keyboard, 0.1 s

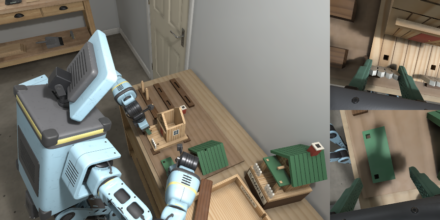R 61 989 523, -14 94 31, 91 -1 42, 90. L -102 1026 808, 27 95 13, 41 1 -91, 49. Base. Camera 1923, 0 73 68, 100 0 0

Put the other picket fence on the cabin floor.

L> f2 x10
